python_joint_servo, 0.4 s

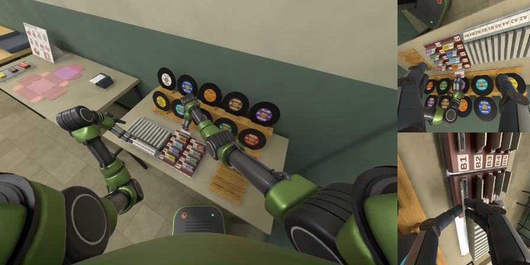R joints -24 48 40 -10 -76 -123, 654 79 120, -33 29 -90, -79 43 43, 0, tips 0 -9 145, 12 7 146, -12 7 147. L joints 31 16 127 18 -104 -155, 502 363 315, 16 -42 -89, 82 56 -12, 126, tips 0 75 145, 12 -74 147, -12 -74 147. Torso joints 726. Base. Camera 106 1 878, 56 -1 -83, -2 -100 0
right.servo_j([-0.425, 0.840, 0.692, -0.167, -1.318, -2.141])
right.gripper.move(0.000)
right.move_thumb(0.000, -0.009, 0.145)
right.move_index(0.012, 0.007, 0.146)
right.move_middle(-0.012, 0.007, 0.147)
left.servo_j([0.540, 0.277, 2.208, 0.314, -1.821, -2.703])
left.gripper.move(0.126)
left.move_thumb(0.000, 0.075, 0.145)
left.move_index(0.012, -0.074, 0.147)
left.move_middle(-0.012, -0.074, 0.147)
torso.move(0.726)
base.move(0.000, 0.000, 0.000)

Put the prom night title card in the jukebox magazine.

right.servo_j([-0.446, 0.797, 0.768, -0.188, -1.343, -2.123])
right.move_thumb(0.000, -0.004, 0.143)
right.move_index(0.012, 0.002, 0.144)
right.move_middle(-0.012, 0.001, 0.144)
